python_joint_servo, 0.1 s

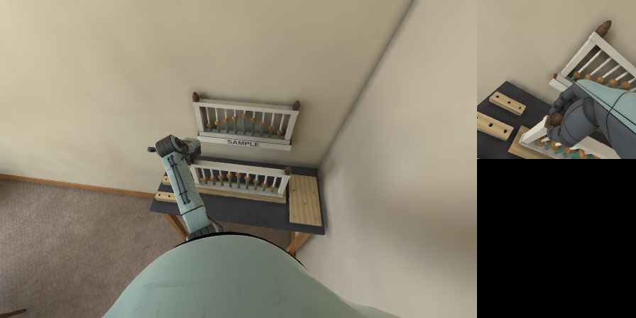R joints -17 23 90 -23 -84 38, 702 121 1057, 0 1 -100, 91 -42 0, 23, tips 19 34 149, 31 76 150, 8 76 149, -13 51 67. Torso joints 830. Base. Head -9 53. Camera 103 -12 1803, 60 -10 -79, -16 -99 0
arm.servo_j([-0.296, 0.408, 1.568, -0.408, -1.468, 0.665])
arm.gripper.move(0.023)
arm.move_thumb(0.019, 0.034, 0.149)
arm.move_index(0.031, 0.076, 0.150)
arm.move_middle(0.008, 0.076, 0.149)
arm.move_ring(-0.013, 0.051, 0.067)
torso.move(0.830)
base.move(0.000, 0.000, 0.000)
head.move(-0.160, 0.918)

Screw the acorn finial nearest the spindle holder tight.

arm.servo_j([-0.353, 0.486, 1.446, -0.567, -1.604, 0.990])
arm.gripper.move(0.008)
arm.move_thumb(0.022, 0.051, 0.144)
arm.move_index(0.029, 0.067, 0.147)
arm.move_middle(0.008, 0.069, 0.147)
arm.move_ring(-0.013, 0.051, 0.068)
head.move(-0.159, 0.918)
